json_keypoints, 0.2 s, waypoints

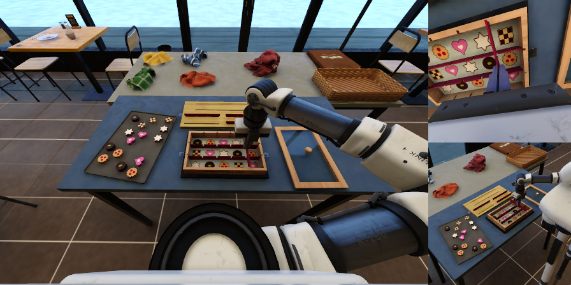R 596 -124 50, 1 0 -100, -1 -100 0, 2. Base. Head 0 52. Camera 245 0 510, 62 0 -78, 0 -100 0
{"arm": {"points": [595.4, -123.9, 170.1, 596.4, -113.2, 50.1, 596.2, -135.0, 50.1]}, "base": [0.0, 0.0, 0.000], "head": [0.000, 0.900]}

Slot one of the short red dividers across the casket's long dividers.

{"arm": {"points": [595.2, -122.8, 158.1, 596.4, -113.1, 38.1, 596.2, -133.1, 38.1]}}
